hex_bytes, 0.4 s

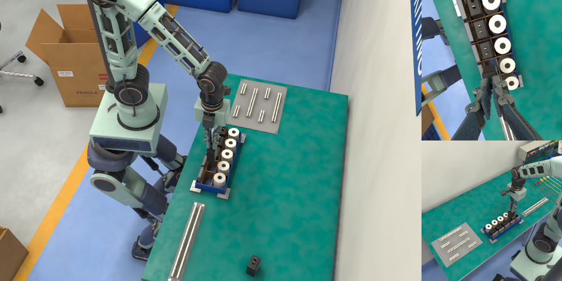R 0 1028 801, 0 100 -1, 96 0 -27, 5. Base. Camera 2000, 0 79 62, 100 0 0

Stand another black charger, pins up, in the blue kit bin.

7FA80394D800800800FFF800800800
